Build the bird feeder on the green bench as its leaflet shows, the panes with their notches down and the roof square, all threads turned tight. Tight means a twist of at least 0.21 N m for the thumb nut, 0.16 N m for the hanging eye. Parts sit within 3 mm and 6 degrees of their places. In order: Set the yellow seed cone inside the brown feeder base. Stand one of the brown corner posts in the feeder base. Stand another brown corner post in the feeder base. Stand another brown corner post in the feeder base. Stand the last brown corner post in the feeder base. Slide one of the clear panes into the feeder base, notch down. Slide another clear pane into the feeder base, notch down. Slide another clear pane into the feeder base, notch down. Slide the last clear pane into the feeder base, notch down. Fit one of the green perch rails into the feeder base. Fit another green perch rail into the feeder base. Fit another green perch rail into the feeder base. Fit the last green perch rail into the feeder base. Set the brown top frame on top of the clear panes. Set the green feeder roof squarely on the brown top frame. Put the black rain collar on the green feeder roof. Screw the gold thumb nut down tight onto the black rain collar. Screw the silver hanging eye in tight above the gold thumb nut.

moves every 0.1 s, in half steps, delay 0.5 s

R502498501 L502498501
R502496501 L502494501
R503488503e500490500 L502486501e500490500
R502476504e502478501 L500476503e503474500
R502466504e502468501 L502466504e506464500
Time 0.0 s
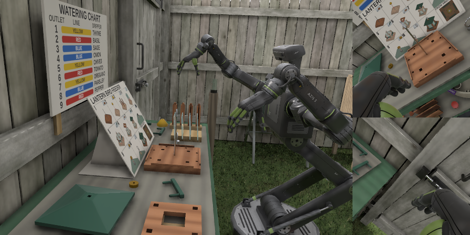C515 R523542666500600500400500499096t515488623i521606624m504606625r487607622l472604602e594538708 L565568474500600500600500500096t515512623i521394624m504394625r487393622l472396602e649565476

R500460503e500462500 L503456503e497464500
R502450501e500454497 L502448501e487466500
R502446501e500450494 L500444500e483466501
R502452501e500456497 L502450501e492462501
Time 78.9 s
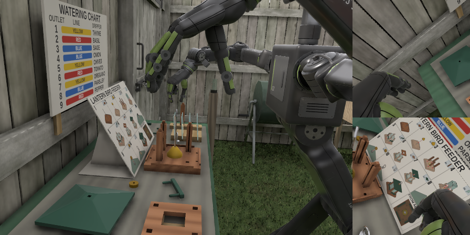C515 R506560557501600500411500455020t515522624i515571626m506543574r490540566l479539559e591509614 L508515355501600500600499491096t515512623i521394624m504394625r487393622l472396602e591512350

R520514598500538500500
R515530575500530500500
R510540547500520500500
R505528519
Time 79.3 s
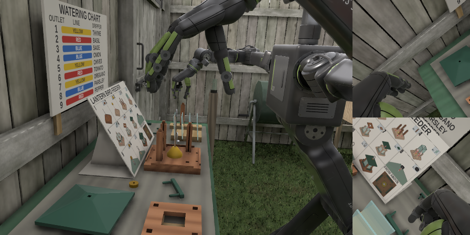C515 R511561580501600499402501482020t515522624i515571626m506543574r490540566l479539559e605513617 L508515355501600500600499491096t515512623i521394624m504394625r487393622l472396602e591512350

hold
hold
R503498500
R502500501
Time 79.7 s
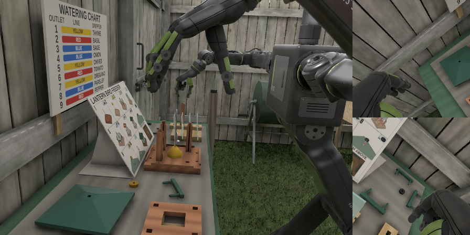C515 R514564597501600499400501505020t515522624i515571626m506543574r490540566l479539559e612515617 L508515355500600500600500491096t515512623i521394624m504394625r487393622l472396602e591512350

R500516500502500501500
R501530498
R501536498
R501532498
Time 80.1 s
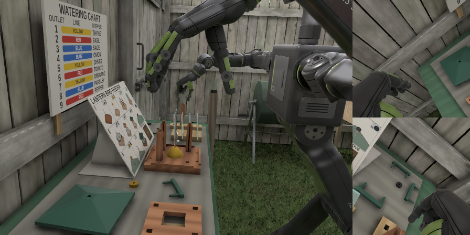C515 R515568599501600499400501509020t515522624i515571626m506543574r490540566l479539559e613515617 L508515355501600500600499491096t515512623i521394624m504394625r487393622l472396602e591512350

R501530498
R502526501
R502514501
hold
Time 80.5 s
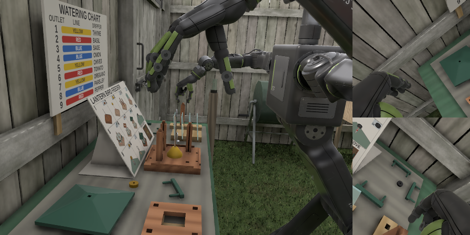C515 R515572599501600499400501509020t515522624i515571626m506543574r490540566l479539559e613515617 L508515355501600500600499491096t515512623i521394624m504394625r487393622l472396602e591512350

hold
Rt500505500i500493500
hold
Rt500505500i500493499
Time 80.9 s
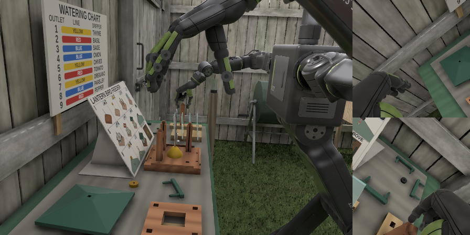C515 R515579599501600499400501509020t515522624i515571626m506543574r490540566l479539559e611516617 L508515355501600500600499491096t515512623i521394624m504394625r487393622l472396602e591512350

Rt500504500i500493499
Rt500504500
Rt500501500i500498500
Rt501506498i501495498
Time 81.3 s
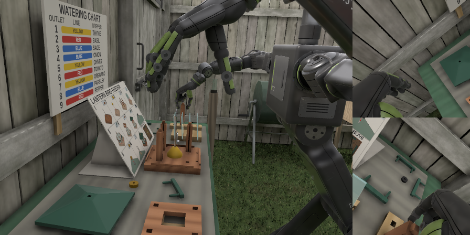C515 R515579599500600500400500509014t515526624i515566626m506543574r490540566l479539559e611516617 L508515355501600500600499491096t515512623i521394624m504394625r487393622l472396602e591512350

Rt501513496i502488496m500500497r500500497l501500498
Rt502519494i503483494
Rm500500497r500500497l501500497
Ri503483494m500500497r500500497
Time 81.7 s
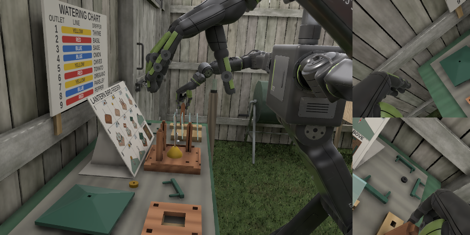C515 R515579599500600500400500509010t515528625i515562626m506543574r490540566l479539559e611516617 L508515355501600500600499491096t515512623i521394624m504394625r487393622l472396602e591512350

Rm500500497l501500498
Rm500500497r500500497l500500498
hold
Rm500500497r500501497l500500498
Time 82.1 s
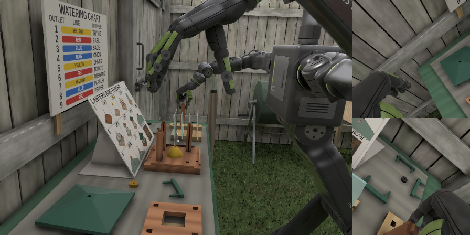C515 R515579599500600500400500509007t515530624i516561625m506543571r490540563l479539557e611516617 L508515355501600500600499491096t515512623i521394624m504394625r487393622l472396602e591512350

hold
Rm500500497l500501498
Rm500501498r499501498
hold
hold
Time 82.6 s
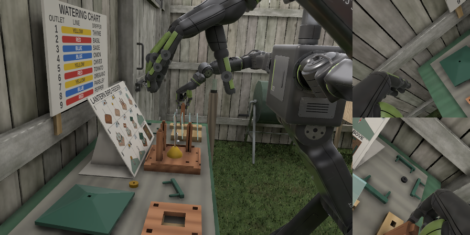C515 R515579599500600500400500509007t515530624i516561625m506543567r490540559l479539554e611516617 L508515355501600500600499491096t515512623i521394624m504394625r487393622l472396602e591512350

Rm500501499r500502499l500501499
hold
R501500498
hold
hold
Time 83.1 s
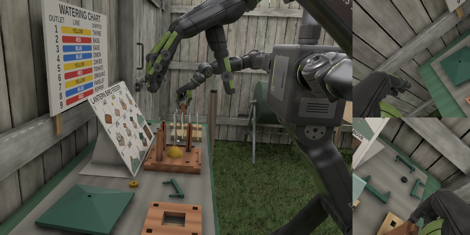C515 R515579599500600500400500509008t515530624i516561625m507545563r490543556l478541551e611516617 L508515355501600500600499491096t515512623i521394624m504394625r487393622l472396602e591512350

hold
R502498501501502498500
R502498501500504500500
R500496500500504500500
R502496501498504499500
R500496503498504499500
R500494503500504500500
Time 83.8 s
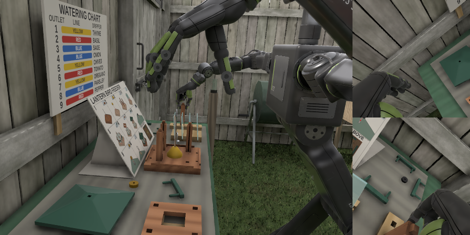C515 R515579599501600500400501509008t515530624i516561625m507545563r490543556l478541551e611516617 L508515355501600500600499491096t515512623i521394624m504394625r487393622l472396602e591512350

R502484501
R503476500
R503482500t503518495l500501500
hold
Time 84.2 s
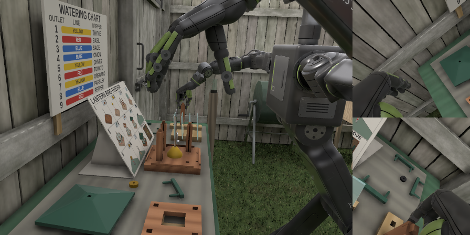C515 R514579599501600499401501512008t515530624i516561625m507545563r490543556l478541551e611516617 L508515355501600500600499491096t515512623i521394624m504394625r487393622l472396602e591512350

hold
R502466501
R502430501
R502406501
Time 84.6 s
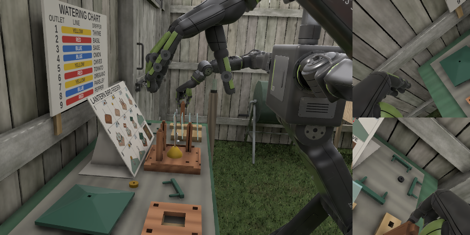C515 R514576599501600499401501514008t515530624i516561625m507545563r490543556l478541551e611516617 L508515355501600500600499491096t515512623i521394624m504394625r487393622l472396602e591512350

R503398497
R502394486
R500400472
R501420446
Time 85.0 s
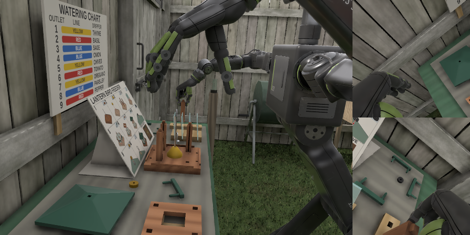C515 R514571599501600499401501514008t516530624i516561625m507545563r490543556l478542551e612515617 L508515355501600500600499491096t515512623i521394624m504394625r487393622l472396602e591512350

R503442419
R504470402
R502488395e453476494
R503496393497500500500e442474488
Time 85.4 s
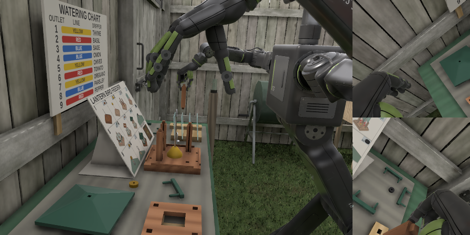C515 R515549597501600499401501514008t516530624i516561625m507545563r490543556l478542551e610513617 L508515355500600500600499491096t515512623i521394624m504394625r487393622l472396602e591512350

R503498393e436474486
R503500393e427470478 Le500500500
R503498393e421464470
R505498395
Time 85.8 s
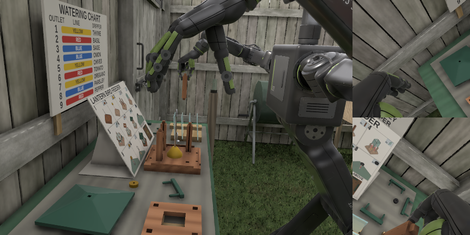C515 R515539582501600500401501514008t516530624i516561625m507545563r490543556l478542551e603510617 L508515355501600500600499491096t515512623i521394624m504394625r487393622l472396602e591512350

R505498392
R505498392
R505500395e412464434
R506498396498500499500e418462424
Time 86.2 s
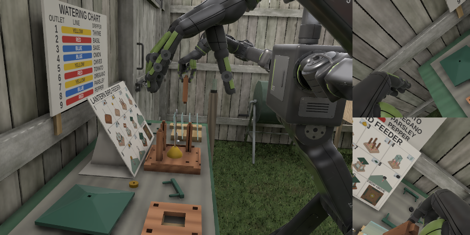C515 R515539556500600499401501514008t516530624i516561625m507545563r490543556l478542551e585502612 L508515355501600500600499491096t515512623i521394624m504394625r487393622l472396602e591512350

R506498396e422466416
R505498395e425474409
R504498396e433476402
R505500395e441480399
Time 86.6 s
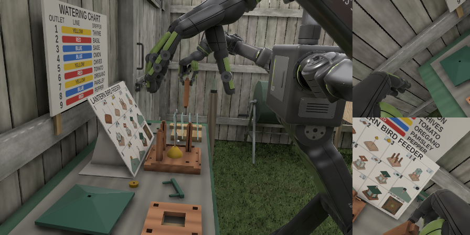C515 R515539532500600500401500514008t516530624i516561625m507545563r490543556l478542551e565495599 L508515355501600500600499491096t515512623i521394624m504394625r487393622l472396602e592512350

R505502397e451484396
R505516400
R505538410
R504566436
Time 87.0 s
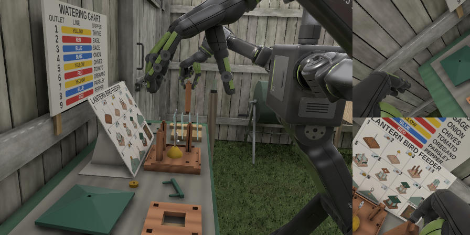C515 R516539512501600500401501514008t516530624i516561625m507545563r490543556l478542551e553489585 L508515355501600500600499491096t515512623i521394624m504394625r487393622l472396602e592511350

R504588461
R503600484e479550466
R504600498e484550479
R506584502e487548484
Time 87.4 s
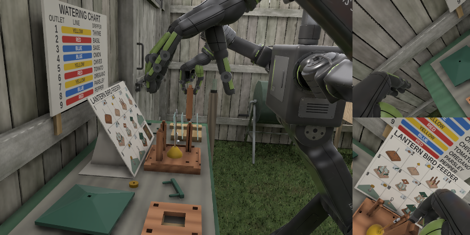C515 R516542486500600500401500514008t516530624i516561625m507545563r490543556l478542551e539487558 L508515355500600500600500491096t515512623i521394624m504394625r487393622l472396602e591512350

R503562503e492538485
R502530501
R503508503
R503498503
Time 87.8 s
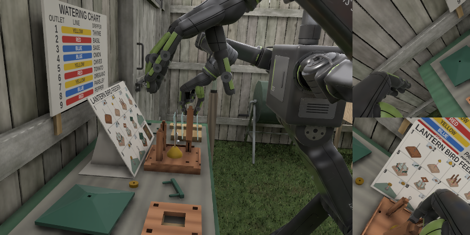C515 R516561478500600500401500514008t516530624i516561625m507545563r490543556l478542551e534498550 L508515355501600500600499491096t515512623i521394624m504394625r487393622l472396602e591512350

hold
hold
hold
R499506504503500500500
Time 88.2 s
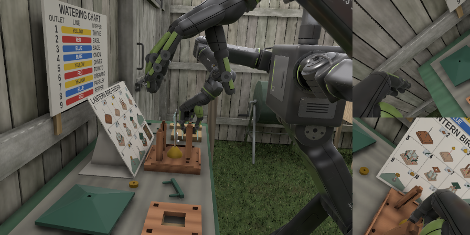C515 R516573478500600500401500514008t516530624i516561625m507545563r490543556l478542551e533503549 L508515355501600500600499491096t515512623i521394624m504394625r487393622l472396602e592512350

R499512507504498501500
R502508504
R503502503
R503500503502500501500
hold
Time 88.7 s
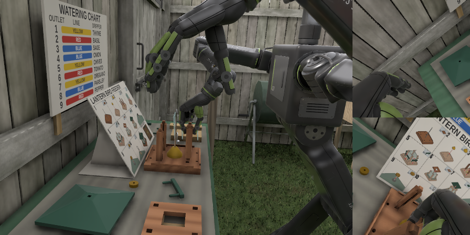C515 R516573479500600501401500514008t516530624i516561625m507545563r490543556l478542551e533503549 L508515355501600500600499491096t515512623i521394624m504394625r487393622l472396602e592512350

R502496501500500500500
hold
R503498503
R503506503
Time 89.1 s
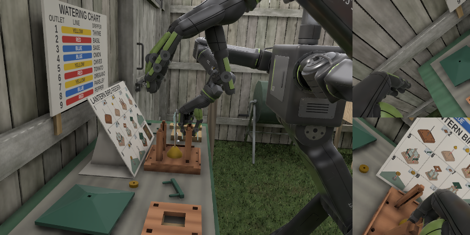C515 R516575479499600502401499513008t516530624i516561625m507545563r490543556l478542551e533504549 L508515355501600500600499491096t515512623i521394624m504394625r487393622l472396602e592512350

R503512503
R502508501
hold
hold
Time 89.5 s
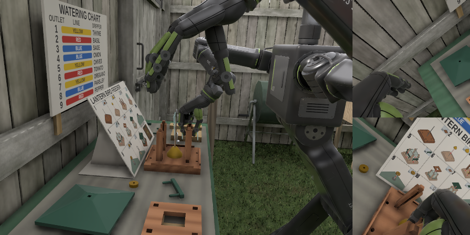C515 R516575479499600502401499513008t516530624i516561625m507545563r490543556l478542551e533504548 L508515355501600500600499491096t515512623i521394624m504394625r487393622l472396602e592512350

hold
R503504503
R503512503t502513496i501487496
Rt500504499i500496499
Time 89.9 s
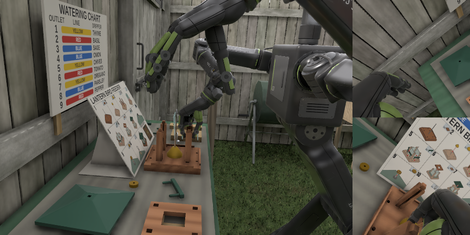C515 R516577479499600502401499513008t516530624i516561625m507545563r490543556l478542551e533505548 L508515355501600500600499491096t515512623i521394624m504394625r487393622l472396602e592512350

Rt500499500i500501500
Rt500497500i501503500
Rt500495500i500505500
Rt500493500i500508500m500498503r500498504l501498502
Rt499495500i499507500m500498507r500499503l500499503
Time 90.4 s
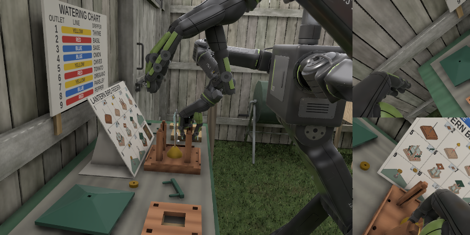C515 R516578479499600502401499513009t516530624i516562625m507545563r490543556l478542551e533506548 L508515355501600500600499491096t515512623i521394624m504394625r487393622l472396602e592512350

R502498501t499498500i499504500m500499509r500498507l500499504
Rr500499504l500499503
Rm500500504r500500504l501498504
Rr500500502l501499504
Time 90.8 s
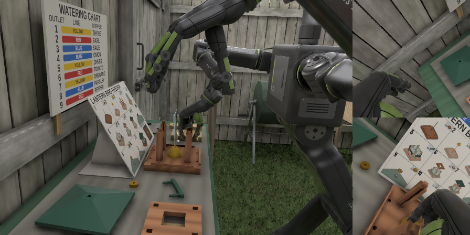C515 R516578479499600502401499513015t516526624i516566625m507545563r490543556l478542551e533506548 L508515355501600500600499491096t515512623i521394624m504394625r487393622l472396602e591512350

Rr500500502
R503498503m500501501r500500502
Rr500500501
Rr500499501
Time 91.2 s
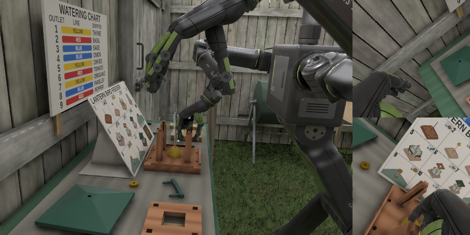C515 R516578479499600502401499513020t515522624i515572625m507543572r490541562l478540556e533506548 L508515355501600500600499491096t515512623i521394624m504394625r487393622l472396602e592512350

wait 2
R502476501
R502454501500498500500
R503448503
R503454503e506470502
R502472501
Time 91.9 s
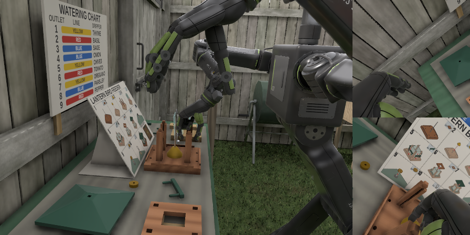C515 R516578479499600502401499513021t515522624i515572625m507544574r490540566l479539559e533506548 L508515355501600500600499491096t515512623i521394624m504394625r487393622l472396602e592512350

hold
hold
hold
hold
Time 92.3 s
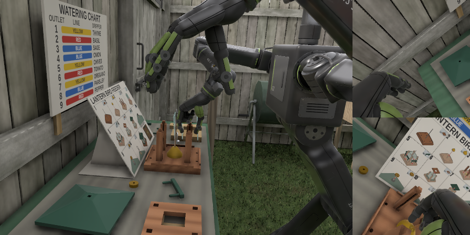C515 R516570479499600502401499512021t515522624i515572625m507544574r490540566l479539559e534501549 L508515355501600500600499491096t515512623i521394624m504394625r487393622l472396602e591512350

Rt500496501i500505501m499500504
R503498503t500486502i501516502m499503521
Rt500475501i503525501m498525543
Rt500472498i507526498m499548544
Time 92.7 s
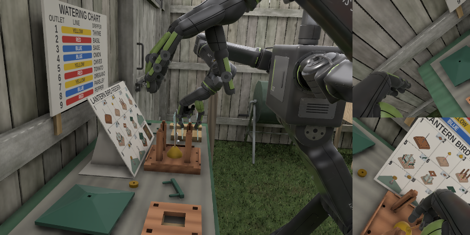C515 R516568479500600502401499512021t515522624i515572625m507544574r490540566l479539559e534500549 L508515355501600500600499491096t515512623i521394624m504394625r487393622l472396602e591512350

Rt500480497i506517497m500556526
Ri505508498m502533506
Rm502518499
hold
R503492503t500505501i500495501m500493500
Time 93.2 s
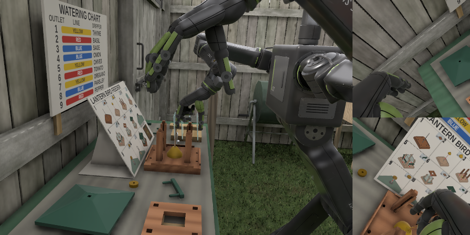C515 R516568479500600502401499512058t515502626i517594627m504557611r490540566l479539559e534500550 L508515355501600500600499491096t515512623i521394624m504394625r487393622l472396602e591512350

R503468503t500516501i500488501m500488500
R502438504t500515501i500489500m500488500
R499416517497500500500t500512500i501493499m500488500
R497410534496500499500t500512500i501492499m500488500e522454545
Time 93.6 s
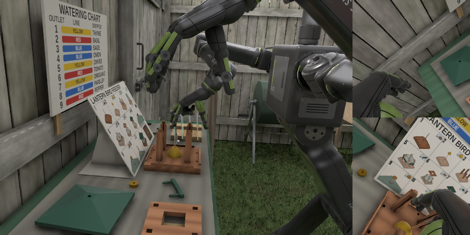C515 R516568479500600502401499512096t515488623i523605624m506606625r490540566l479539559e534500550 L508515355501600500600499491096t515512623i521394624m504394625r487393622l472396602e591512350

R494424560496500499500t500513500i500489500m500488500e530462570
R490444583493498499500t500512500i500488500m500488500e538482592
R489470598493498499500t500510500i500488500m500488500
R486488603493500499500t500509500i500488500m500488500
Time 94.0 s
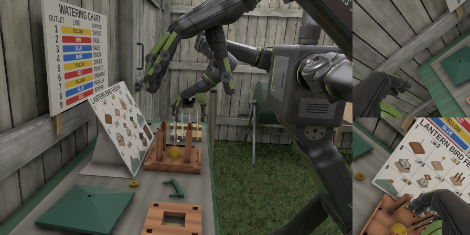C515 R516556480500600502401499512072t515504624i523592626m506590625r490540566l479539559e536494553 L508515355501600500600499491096t515512623i521394624m504394625r487393622l472396602e591512350

R487498606494500498500t500509500i500488500m500488500
R487498606494500498500t500510500i500488500m500495500
R488498605493498499500t500504500i500494500m500495500e575526591
R487498606493498499500t500504500i500496500e581526584
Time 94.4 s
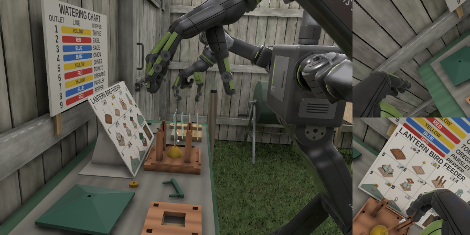C515 R514545493500600497401501512045t515518625i524580626m506576625r490540566l479539559e542489566 L508515355500600500600500491096t515512623i521394624m504394625r487393622l472396602e591512350

R488498605493500499500t500504499i499498499m500497499e582528571
R487500606494500498500t500502500i500499500m500499500e581532562
R487500606494500498500e577532551
R488500605493500499500e576528543
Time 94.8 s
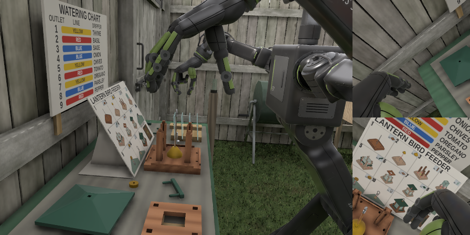C515 R511544519502600491401503511019t515529625i524563626m506564625r490540566l479539559e559496594 L508515355501600500600499491096t515512623i521394624m504394625r487393622l472396602e592511350

R488508605493500499500e571524533
R487522599494500498500
R490546583496498499500
R493570562496498499500
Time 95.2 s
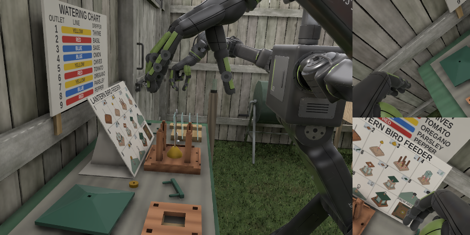C515 R508544541504599486401505510015t515532624i524562626m506561625r490540566l479539559e576503608 L508515355501600500600499491096t515512623i521394624m504394625r487393622l472396602e592511350

R498588537497500500500
R500594516
R502580504499500502500
R503558500
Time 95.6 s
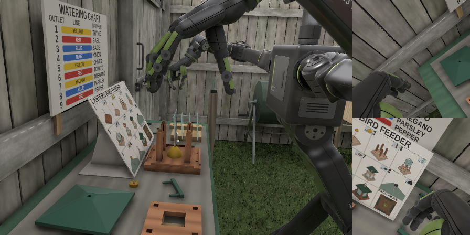C515 R505548560505598481401507509015t515531625i524562626m506561625r490540566l479539559e587507613 L508515355501600500600499491096t515512623i521394624m504394625r487393622l472396602e591512350

R503528500
R503508500
hold
hold
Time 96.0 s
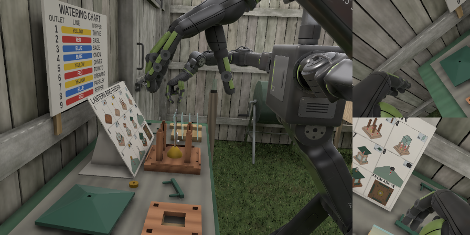C515 R504569566506598479401508508015t515531625i524562626m506561625r490540566l479539559e592514615 L508515355501600500600499491096t515512623i521394624m504394625r487393622l472396602e591512350

R503516503498502499500
R503534503498502496500
R502538501
R502532501
R502518501
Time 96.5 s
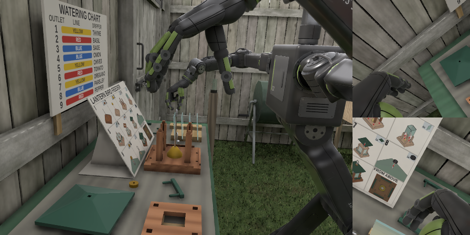C515 R504573566505598479401507508015t515531625i524562626m506561625r490540566l479539559e592515615 L508515355501600500600499491096t515512623i521394624m504394625r487393622l472396602e591512350

hold
hold
Rt500506500i500494500m500495500
hold
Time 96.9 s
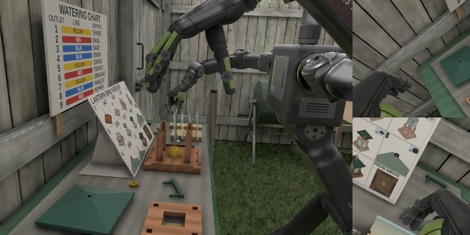C515 R504580566507597478401509509015t515531625i524562626m506561625r490540566l479539559e590517614 L508515355501600500600499491096t515512623i521394624m504394625r487393622l472396602e591512350

Rt500506500i500494500m500494500
Rt500505500i500494500m500494500
Rt500505500i500494500m500494500
Rt500504499i499497499m500498499
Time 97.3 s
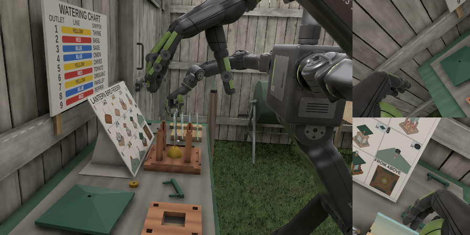C515 R504581566507597478401509509015t515532625i524562626m506561626r490540566l479539559e590517614 L508515355501600500600499491096t515512623i521394624m504394625r487393622l472396602e591512350

Rt501512495i498495497m500496496r500500498l500500499
Rt502520492i498493496m499493495r500500497l501500497
Rt503521491i498491496m499491495r500500497
Ri498490496m499490495r500500497l501501497
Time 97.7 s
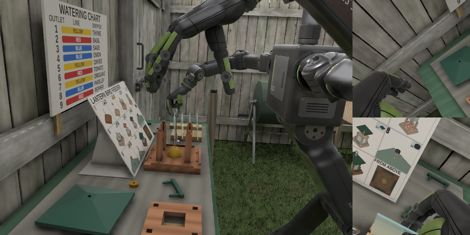C515 R504581566507597478401509509001t515538625i524554626m506554626r490540566l479539559e590517614 L508515355501600500600499491096t515512623i521394624m504394625r487393622l472396602e591512350

Rr500500497
Rt502519492i497490496r500500497l500500498
Rr500500497l500500498
hold
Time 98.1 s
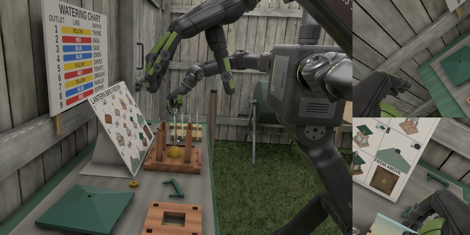C515 R504581566507597478401509509000t515540624i524553625m506554625r490540563l479539557e590517614 L508515355501600500600499491096t515512623i521394624m504394625r487393622l472396602e591512350

Rr500501498l500501498
hold
hold
R503476500r499501499l500501499
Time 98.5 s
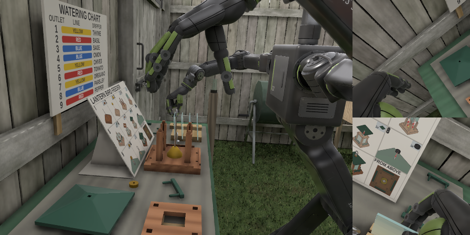C515 R504581566507597478401509509000t515540624i524554625m507554625r490540560l479540554e590517614 L508515355501600500600499491096t515512623i521394624m504394625r487393622l472396602e591512350

R503452500e505484504
R502430501e508478499
R502416501r500501499e507478501
R503404503
R502398501
R501398493500500500500
